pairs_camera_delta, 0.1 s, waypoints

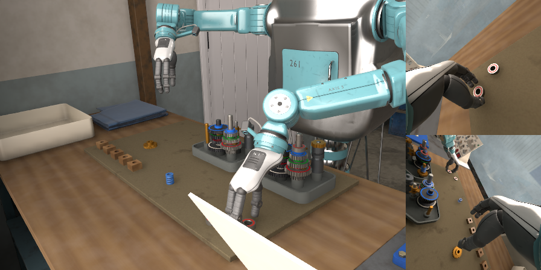R -102 -147 1046, 6 94 34, -21 34 -92, 71, tips 15 3 124, 24 89 126, 6 90 126. L 88 162 694, 6 94 34, 63 -30 71, 37, tips 15 -21 125, 24 -73 125, 7 -73 125. Base. Camera 1227, -6 -94 -34

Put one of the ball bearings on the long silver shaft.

R: position x=+1 y=+0 z=-1 grip=+1 thumb thumb_x=+0 thumb_y=+0 thumb_z=+0 index index_x=+0 index_y=+0 index_z=+0 middle middle_x=+0 middle_y=+0 middle_z=+0 | L: position x=+0 y=+6 z=+2 rotation rx=+0.0 ry=+0.4 rz=+0.2 grip=-11 thumb thumb_x=+0 thumb_y=-6 thumb_z=-1 index index_x=+0 index_y=+4 index_z=+0 middle middle_x=+0 middle_y=+6 middle_z=+0 | base forward=+0 left=+0 turn_left=+0.0
